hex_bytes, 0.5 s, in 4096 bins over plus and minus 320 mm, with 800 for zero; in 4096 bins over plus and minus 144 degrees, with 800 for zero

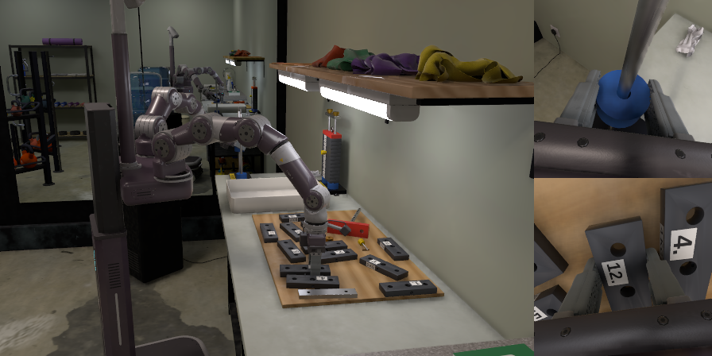R 144 631 1290, 0 100 1, 0 1 -100, 50. L -142 492 2457, 67 50 55, 63 1 -78, 51. Base. Camera 662, 0 26 97, 100 0 0

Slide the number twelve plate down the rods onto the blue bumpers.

8017FE70E8008008009415B880394D80080080090B800800800
